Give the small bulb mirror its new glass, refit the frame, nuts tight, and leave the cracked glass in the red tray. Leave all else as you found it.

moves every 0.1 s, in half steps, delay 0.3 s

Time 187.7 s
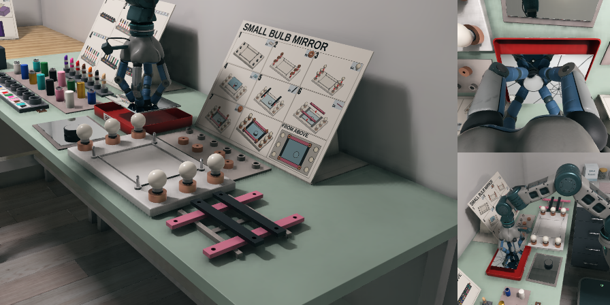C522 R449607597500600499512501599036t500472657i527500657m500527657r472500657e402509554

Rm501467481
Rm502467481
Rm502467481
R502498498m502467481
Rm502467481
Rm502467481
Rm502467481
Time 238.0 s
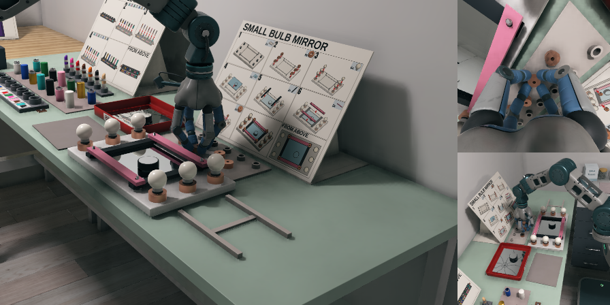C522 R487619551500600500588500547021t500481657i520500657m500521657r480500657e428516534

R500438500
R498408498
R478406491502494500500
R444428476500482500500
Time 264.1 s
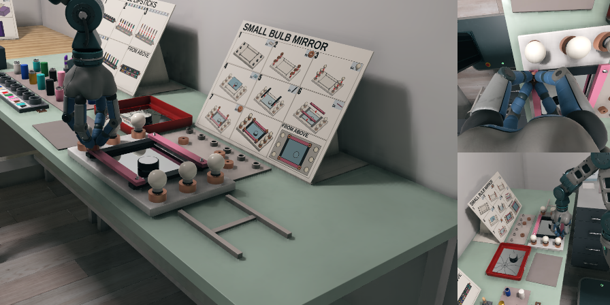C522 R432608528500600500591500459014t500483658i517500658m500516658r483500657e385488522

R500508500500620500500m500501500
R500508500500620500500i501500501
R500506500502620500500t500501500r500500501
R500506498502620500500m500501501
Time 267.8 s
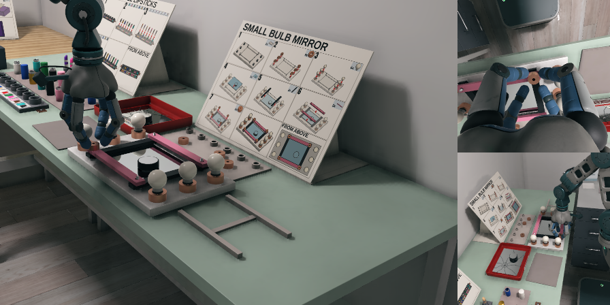C522 R432607528500600500508500600034t500473657i527500658m500527658r473500657e385488521

R500500500500382500500e500504502
R500500500500382500500
R498500500500390498500
R502508498500432500500
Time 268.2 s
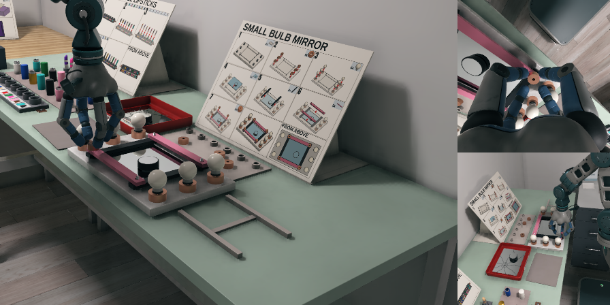C522 R432607528500600500428500570034t500473657i527500658m500527658r473500657e386487521

R502516498500476500500
R500512500500496500500
hold
hold
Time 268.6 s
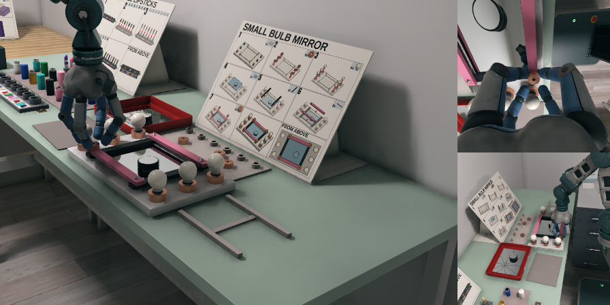C522 R432609527500600500401500513034t500473657i527500658m500527658r473500657e387488521

Rt500504500i495500500m500495500r505500500
hold
Rt500504500i495500500m500495500r505500500
Rt500504500i495500500m500495500r505500500
Rt500504500i495500500m500495500r505500500
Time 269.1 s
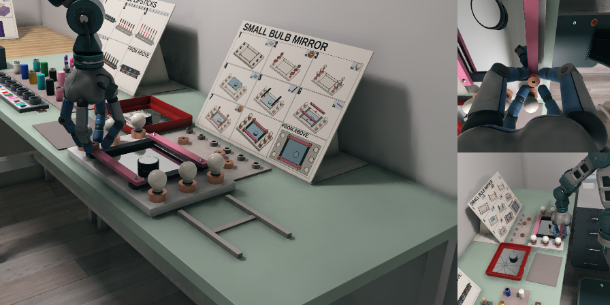C522 R432609528500600500401500513028t500476657i523500658m500523658r476500657e388488521

Rt500504500i499500500m500499500r500500499
Rt500504498i491500496m500491496r508500496
Rt500514493i477500487m500476487r523500487
Rt500522486i465500476m500464476r536500477
Rt500524485i463500473m500462473r538500474
Ri464500474
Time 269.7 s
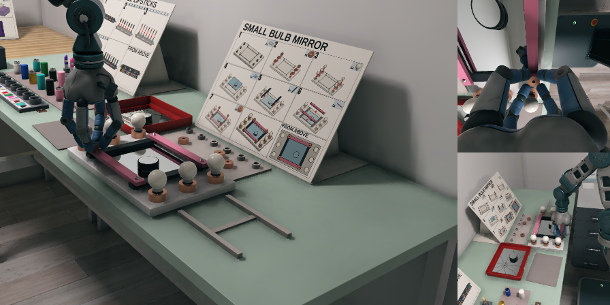C522 R432609528500600500401500513022t500480657i520500658m500520658r479500657e388488521

Rt500515491i467500477m500466476r532500478
Rt500515491i472500480m500472479
Rt500516490i472500479m500471478r528500479
hold
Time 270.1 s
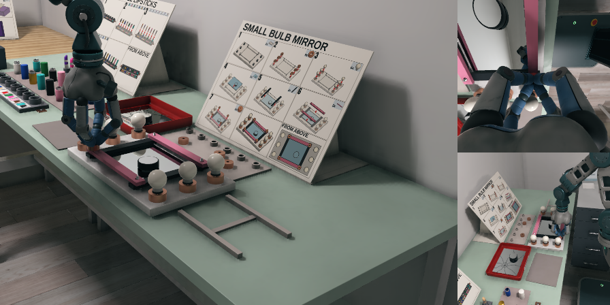C522 R432609528500600500401500513006t500487653i512500653m500512654r487500654e387488521

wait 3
R500508500500546500500
R500508500500592500500
R500508500500612500500
R500508500500614500500
R500508500498612500500
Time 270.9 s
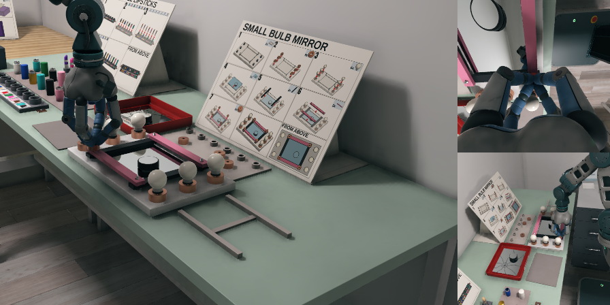C522 R432609528500600500406500535006t500487653i512500654m500512654r487500654e387488521

R500508500498612500500
R500508500500614500500
R502508500500614500500e502508502
R502508500500612500500e500508502
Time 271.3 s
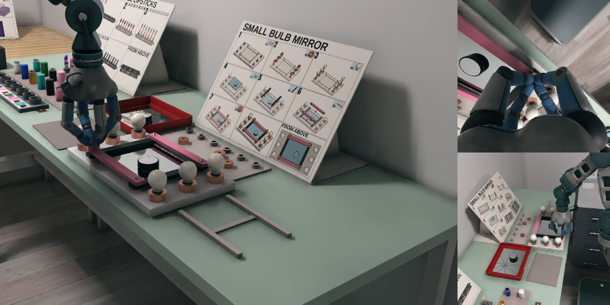C522 R432609528500600500462500592007t500487653i512500654m500513654r487500654e387488522

R500508498500612500500
R502508498500614500500
R502508498500614502500
R500508498500614500500
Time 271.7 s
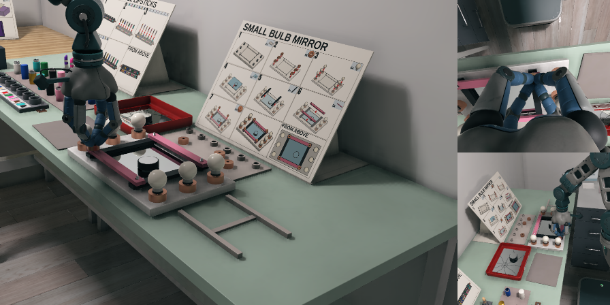C522 R432609528500600500542500591007t500487653i512500654m500513654r487500654e386488521

R500508498500614500500
R500508498500612500500
R500508498500610502500
R500508498500600502500
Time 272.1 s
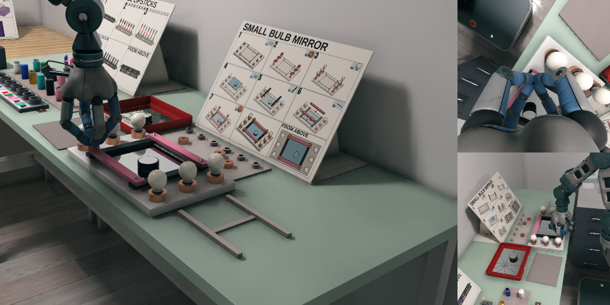C522 R432609528501600500596499529007t500487653i512500654m500513654r487500654e386488521

R500508498500586500500
R500508498500572500500
R500508498500560500500
R500508498500554502500
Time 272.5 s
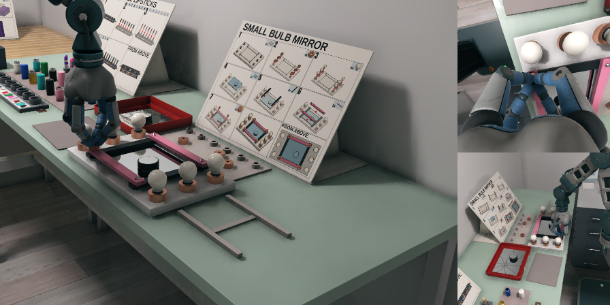C522 R432609528500600500590500456007t500487653i512500654m500513654r487500654e386488522

R500508498500554502500
R500508498500554500500e498506500
R500508498500554500500
R500508498500554500500
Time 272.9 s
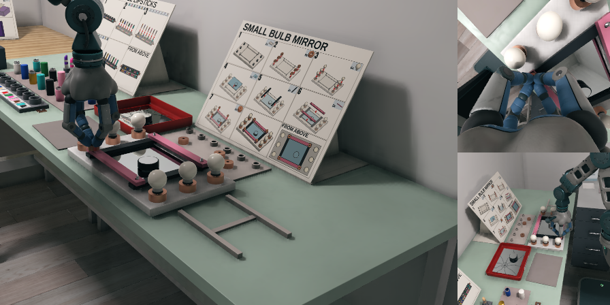C522 R432609528500600500563500422007t500487653i512500654m500513654r487500654e386488521

R500508498500554502500
R500508500500556500500
R500508500500556500500
R500508500500556500500
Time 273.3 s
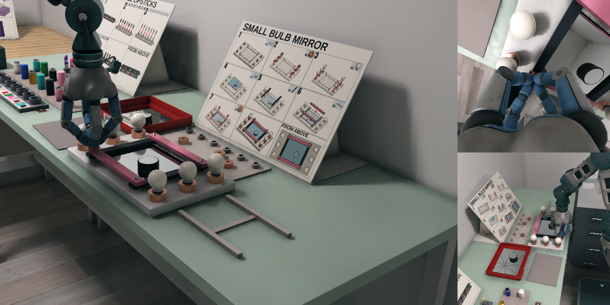C522 R432609528500600500530500404007t500487653i513500654m500513654r487500654e385489521

R500508500500554500500
R500508500500542500500
R500508500500530502500
R500500500500496500500
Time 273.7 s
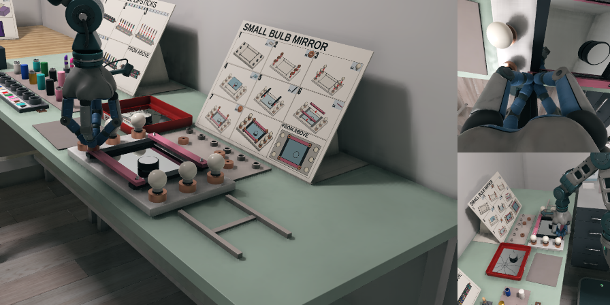C522 R432609528500600500492500400007t500487653i513500654m500513655r487500654e385489522

hold
hold
hold
hold
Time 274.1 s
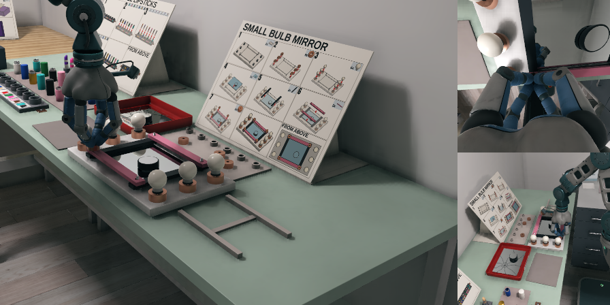C522 R432609528500600500484500401007t500487653i513500654m500513655r487500654e385489522

R502502500t500516490i471500479m500471478r529500479
Rt500511494i478500486m500478485r522500486
Rt500501500i495500497m500495496r506500497
R500496500t500493504i507500503m500507503r494500503
R502476500t500491504i509500503m500509503r491500503
R508452501500496502500i510500504m500510504r490500504
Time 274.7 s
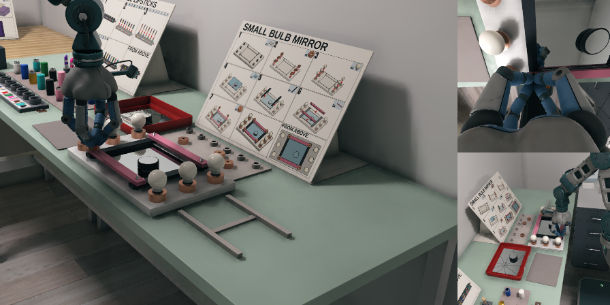C522 R432609528500600500484500401007t500487653i513500654m500513655r487500654e385489522

R542444500500474502500t500497501i505500502m500505502r495500502
R581450500500448500500
R609470500500436500500
R621490501500434502500
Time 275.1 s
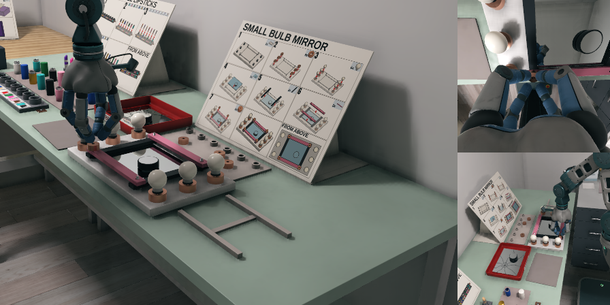C522 R434602528500600500487500401024t500478657i521500657m500521657r479500657e382487521

R625500500500434500500
R627502500500434500500
R625500500502434498500
R625500500502434498500
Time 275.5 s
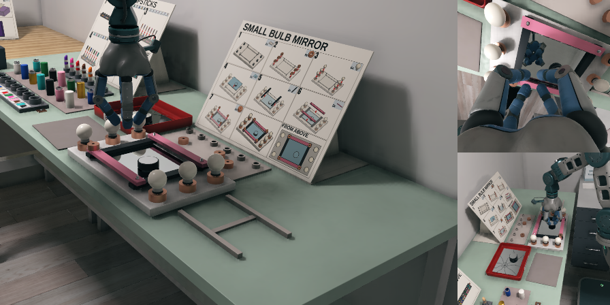C522 R457596529499600500533500406025t500478657i522500658m500522658r478500658e401491521

R625502500502434498500
R621510501502436498500
R601534502500440498500e586558496
R575556501500450498500e570558498
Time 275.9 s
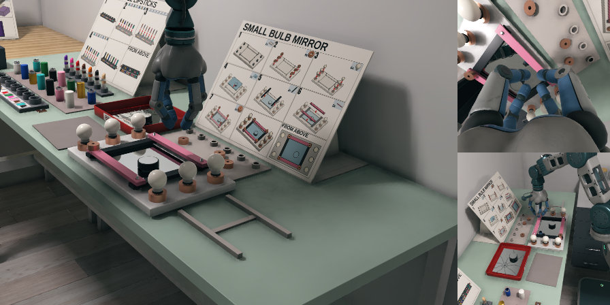C522 R484596529499600500574500433025t500478657i522500658m500522658r478500658e423500520

R539562503502470498500e544548500
R512556500e520526499
R500534498e506510499
hold
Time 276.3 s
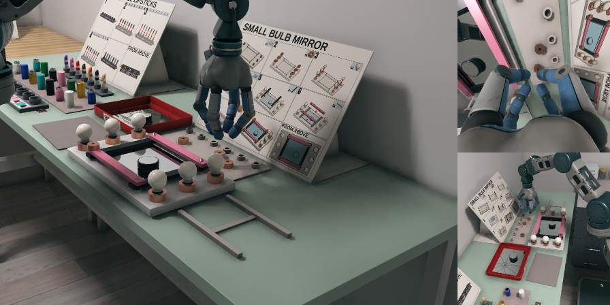C522 R504604530499600499595501468024t500478657i522500658m500522658r478500658e439512520

R500500500
hold
hold
hold
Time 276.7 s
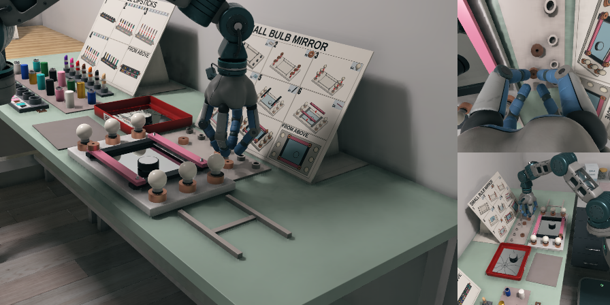C522 R504610530500600500595500469024t500478657i522500658m500522658r478500658e440513520

R500520500t500495500i505500500m500505500r495500500
R498540500
R498546500
R500536498
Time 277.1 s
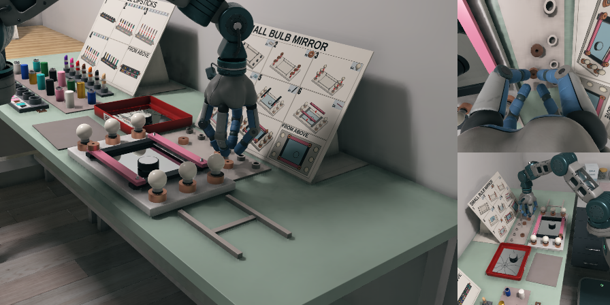C522 R504612530500600500595500469026t500477657i522500658m500523658r477500658e440514520

R500520498
hold
Rm500501500
hold
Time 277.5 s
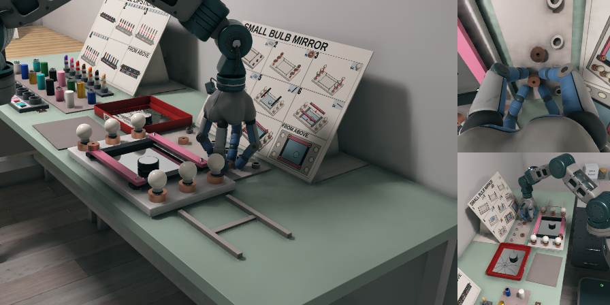C522 R504619530500600500595500469033t500474657i526500657m500526657r474500657e443517520

Rt500505500i495500500m500495500r504500500
hold
Ri495500500r505500500
Rt500505500i495500500m500495500r505500500
Ri495500500m500495500r504500500
Rt500499500i499500500m500499500r505500500
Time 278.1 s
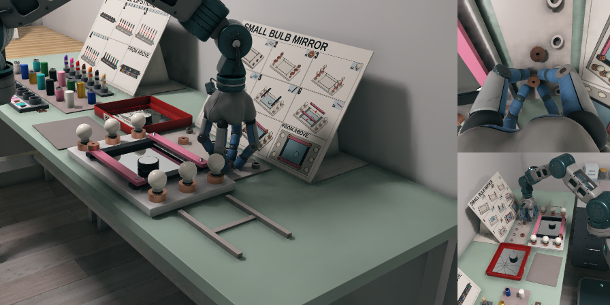C522 R504619530500600500595500469025t500478657i522500657m500522657r477500657e443517520

R498508500t500502499i496500498m500496498r504500498
Rt500505497i491500495m500491495r508500496
Rt500509496i487500494m500487494r511500494
Rm500488494
R498502500
R498482500t500507497
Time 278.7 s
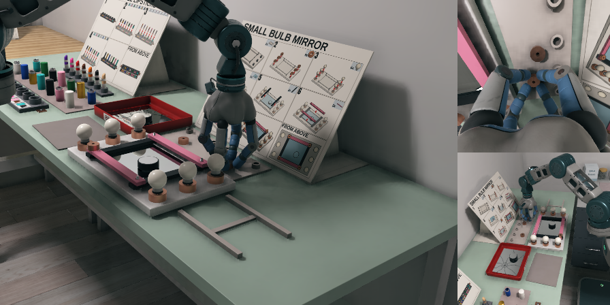C522 R504619530501600500595500469021t500480657i520500657m500520657r480500657e442517520

R500454500
R500420500500496500500
R495402497498486500500
R486416486498450502500
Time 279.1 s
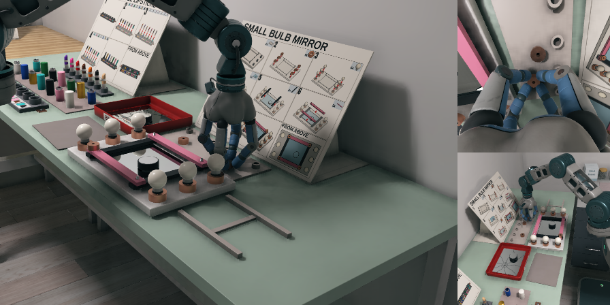C522 R504616530500600500595500469020t500480657i520500657m500519657r480500657e441514520

R472446474500410502500
R462474463500390502500
R456492458500388500500e463470485
R456510458500388500500
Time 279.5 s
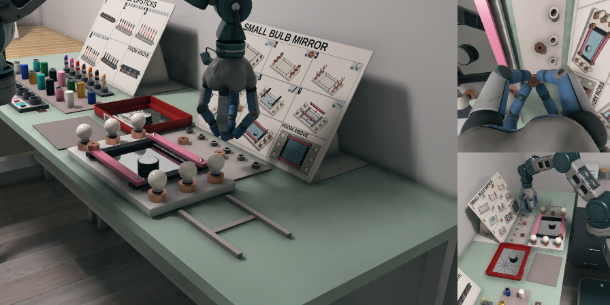C522 R502599528500600500600500495020t500480657i520500657m500519657r480500657e435505518

R460524463498392500500
R476538475498420500500
R488544488498452502500
R495530497498476502500
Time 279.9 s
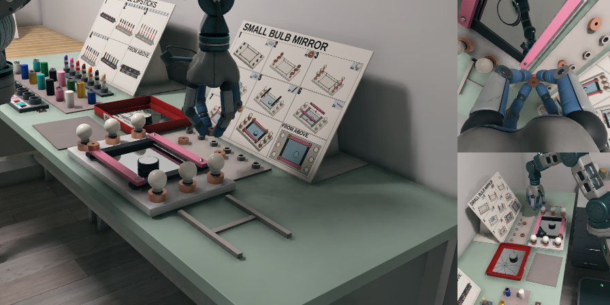C522 R493598519501600501571499570020t500480657i520500657m500519657r480500657e428499514

R498512500500492500500
hold
hold
R502516500
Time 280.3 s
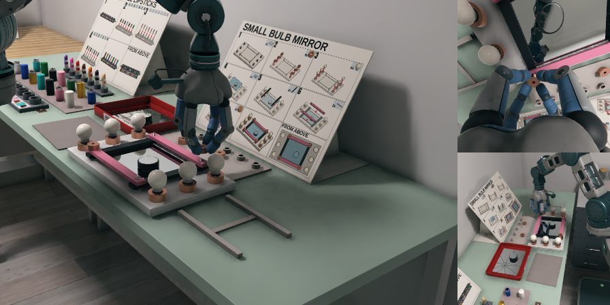C522 R491605516500600500545500590020t500480657i520500657m500519657r480500657e430500513

R500530500
R500524500
hold
hold
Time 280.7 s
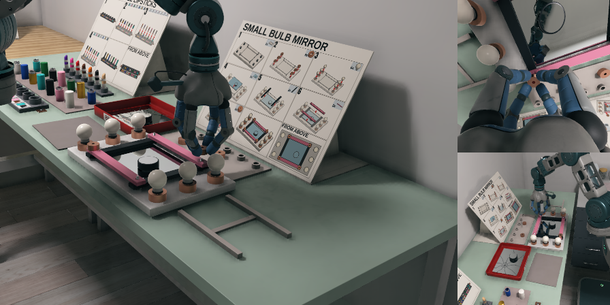C522 R491608516500600500545500589020t500480657i520500657m500519657r480500657e432502513

R500504500t500504499i494500498m500494498r505500498
Rt500499500i501500500m500499500r501500500
Rt500498500i502500500m500502500r498500500
R500500500t500496500i504500500m500504500r496500500
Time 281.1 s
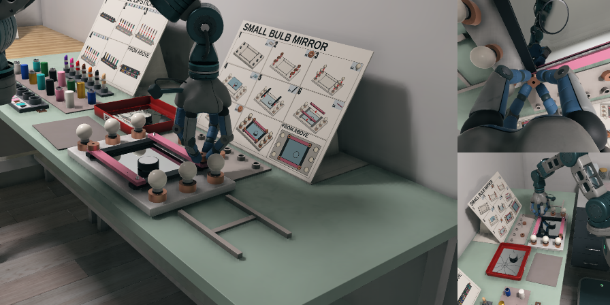C522 R490609517500600500545500589021t500480657i520500657m500520657r480500657e432502514

R500486500t500496500i504500500m500504500r496500500
R500472500m500503500
R500478500t500498500i503500500m500503500r497500500
hold
Rt500499500m500502500
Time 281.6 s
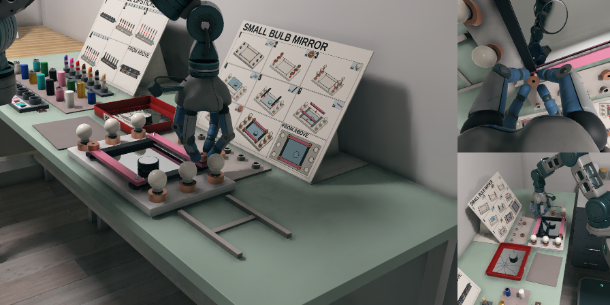C522 R490607517500600500545500589030t500475657i524500657m500524657r476500657e431501513

hold
R500498500500494500500t500504500i495500500m500495500r505500500
R500498500500460500500t500509500m500495500r509500500
R500500500500424500500t500504500i495500500r504500500
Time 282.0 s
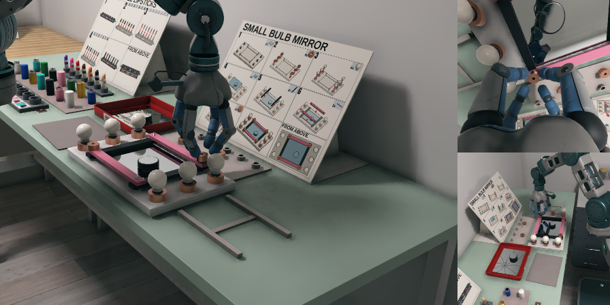C522 R490606517500600500545500589033t500474657i526500657m500526657r474500657e430500513

R500500500500408500500t500505500i495500500m500495500r504500500
R500500500500406500500t500503500i495500500m500495500r503500500
R500500500500404500500t500501500i499500500m500499500r501500500
R500500498500404500500t500501500i498500500m500498500r502500500e498502500
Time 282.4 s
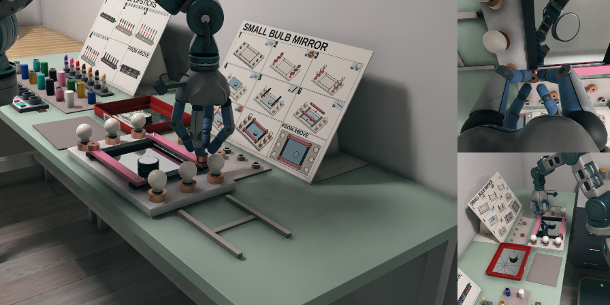C522 R490605517500600500500500600022t500480657i521500658m500521657r480500657e431500513

R500500500500404500500i498500500
R498500502500404500500t500499500i499500500m500499500r499500500
R500500500500404500500t500501499i498500499m500499499r501500499
R502500498500412500500t500499500i499500500m500499500r499500500
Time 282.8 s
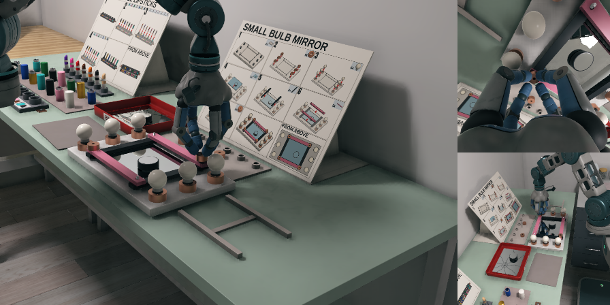C522 R490606517500600500435500576016t500482657i518500658m500518657r482500657e431499512

R500502500500444498500t500501500i498500500m500499500r501500500
R498506500i499500500m500499500r501500500
R500512500500496500500
R500514500500508500500
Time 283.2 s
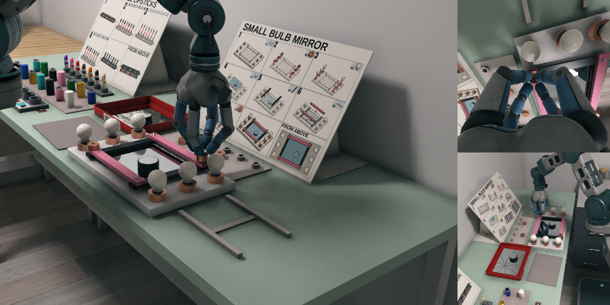C522 R490606517500600500403500526016t500482657i516500657m500517657r482500657e432498511

R500510500500550500500i501500500m500501500r500500501
R500508500500594500500i502500501
R500508502500614500500i501500501m500499500
R500508502500618500500r500500499
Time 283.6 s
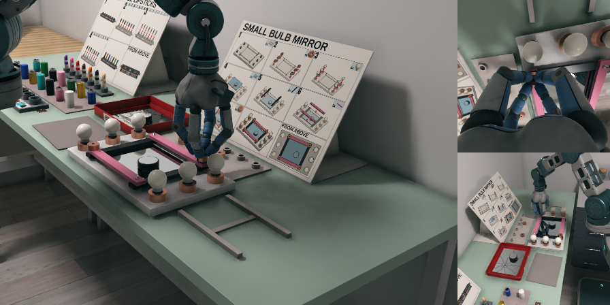C522 R490607516501600500408501538014t500483657i515500656m500516657r483500657e432499512

R500508500500620500500
R500508500502620500500
R500508500502620500500
R502508502500620500500
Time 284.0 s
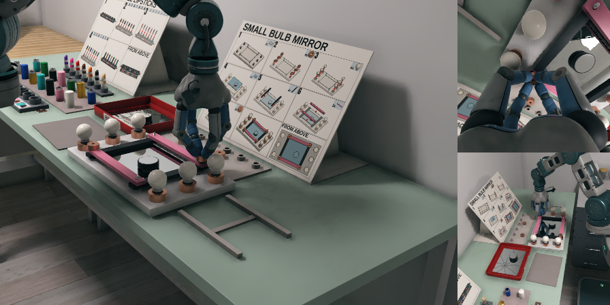C522 R490607516500600499468501595014t500483657i515500656m500516657r483500657e432500513

R502508502500620502500e499514508
R502508500500620500500
R500508500500620500500
R500508500500620500500
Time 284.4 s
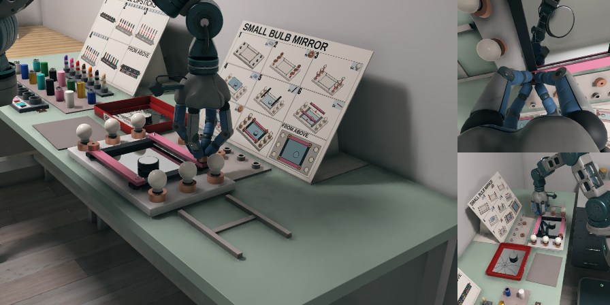C522 R490607517500600500552500585014t500483657i515500656m500516657r483500656e431501514

R502508500500618500500
R500508500500618500500
R500508500500620500500
R500508500500620500500
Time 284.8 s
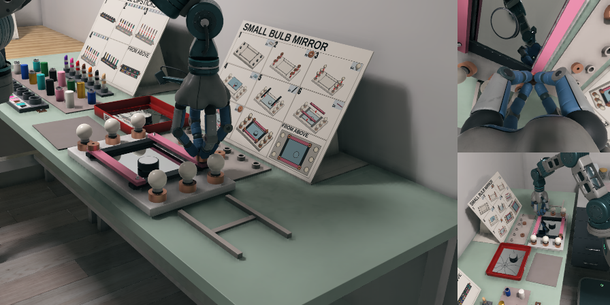C522 R490607517500600500599500515014t500483657i514500656m500516657r483500656e430502514

R500508498500620502500
R500508498500620502500e498512502
R500508500500620500500e497512505
R498508500500620500500e496508503
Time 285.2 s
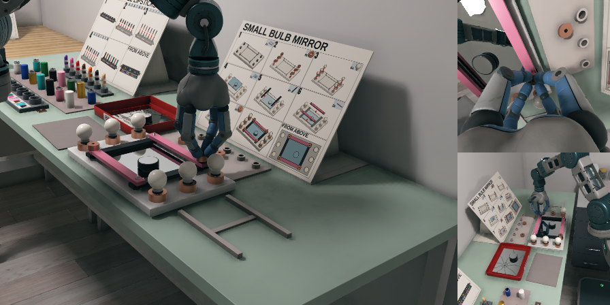C522 R490607517500600500575500434014t500483657i514500656m500516657r483500656e430503515

R498508498500620502500e498512502
R498508500500620502500e500508502
R498508500500620500500e500506502
R498508500500620500500e498506502
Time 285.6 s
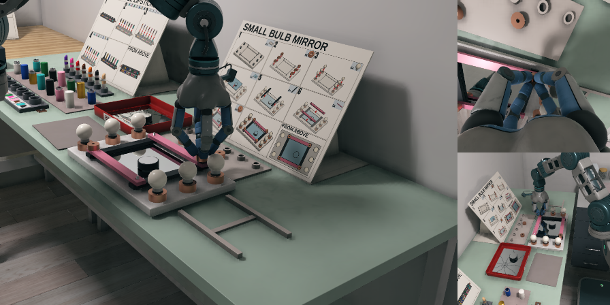C522 R491607517500600500497500400014t500483657i514500656m500516657r483500656e429505515

R498508500500620502500e500506500
R498508500500610502500e500510502
R498508500500570500500e500506502
R498508502500528500500
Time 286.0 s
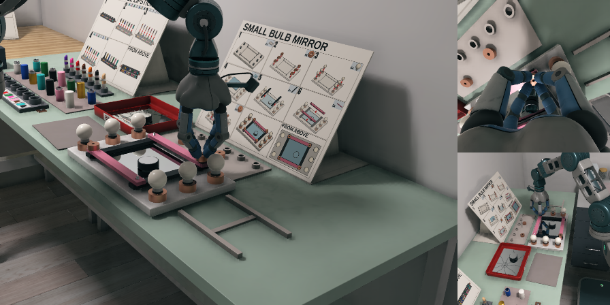C522 R491607516500600500421500439014t500483657i514500656m500516657r483500656e428506516

hold
hold
R498500502
R498492502500492500500m500501500r500500501
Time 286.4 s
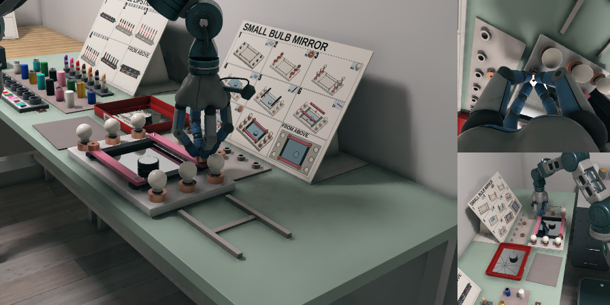C522 R490607516500600500406500466014t500483657i514500656m500516657r483500656e428506516

R500492500500452500500t500499500i503500500r499500501
R500496500500408500500i503500500m500502500
R502500498500388500500
R500500500500384500500
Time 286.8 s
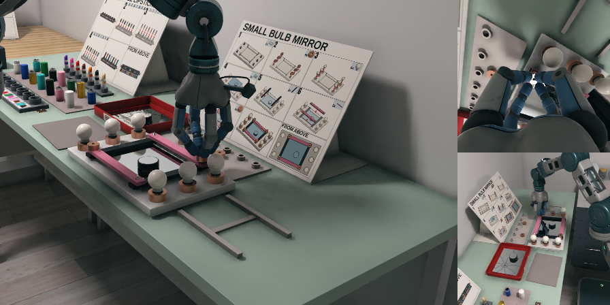C522 R490606517500600500412500452015t500483657i516500657m500516657r483500657e427505516

R500500500500382502500
R500500500500382502500
R500500500500382500500e500500500
R500500500502382500500
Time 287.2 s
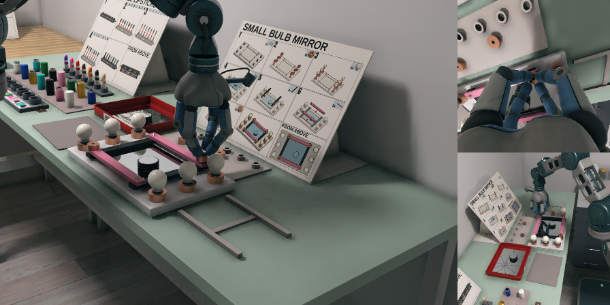C522 R490606517500600500478500402017t500482657i518500657m500518657r482500657e429504515

R500500500500382500500
R502500498500384500500
R500500500500382500500
R498500500500382500500
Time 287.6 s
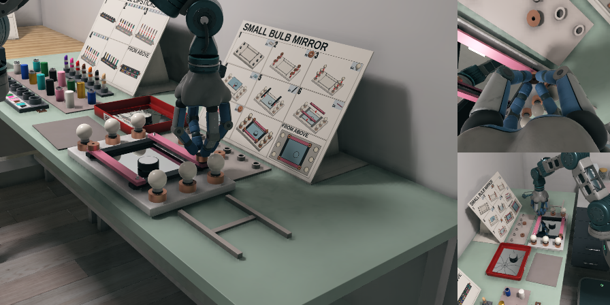C522 R490606517500600500561500421017t500482657i518500657m500518657r482500657e429503515

R500500500500382500500
R500500500500384500500e502500500
R500500500500384500500
R500500500498382500500
